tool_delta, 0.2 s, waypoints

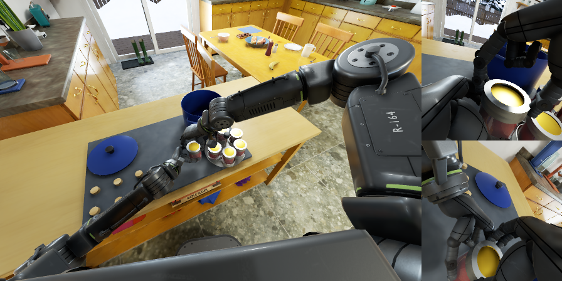R -64 450 323, 2 100 0, -97 2 26, 49, tips 12 9 104, 21 70 105, 4 71 105, -9 36 47, -18 35 43. L -65 495 323, 74 54 40, 50 -4 -87, 47, tips 12 -10 104, 19 -70 105, 4 -70 105, -9 -36 47, -18 -35 43. Base. Camera 584, 0 79 62, 100 0 0

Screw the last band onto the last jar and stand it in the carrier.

R500501500498502616485t503537489i498480497m501480495r501499501l501499501 L498500503558503463485t503487499i500506500m501507499r500501500l501501501 B500500500
